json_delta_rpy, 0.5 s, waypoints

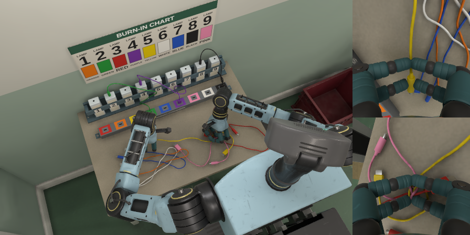R 356 -19 811, -44 27 -86, 87 37 -33, 0, tips 19 -4 109, 19 6 110, -19 8 111, -19 -8 110. L 447 243 846, 0 0 -100, -94 33 0, 0, tips 19 6 108, 19 -7 108, -19 -11 108, -19 11 108. Base. Camera -32 303 2125, 39 -14 -91, -37 -93 -1

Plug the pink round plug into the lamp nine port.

{"right": {"position": {"x": -1.8, "y": -5.9, "z": 2.1}, "thumb": {"thumb_x": 0.0, "thumb_y": 6.7, "thumb_z": -5.4}, "index": {"index_x": 0.0, "index_y": -11.3, "index_z": -9.2}, "middle": {"middle_x": 0.0, "middle_y": -12.0, "middle_z": -9.2}, "ring": {"ring_x": 0.0, "ring_y": 12.0, "ring_z": -9.0}}, "left": {"position": {"x": 0.1, "y": -0.1, "z": 0.0}, "thumb": {"thumb_x": 0.0, "thumb_y": -3.9, "thumb_z": -2.9}, "index": {"index_x": 0.0, "index_y": 7.1, "index_z": -4.8}, "middle": {"middle_x": 0.0, "middle_y": 6.5, "middle_z": -3.7}, "ring": {"ring_x": 0.0, "ring_y": -6.2, "ring_z": -3.9}}}
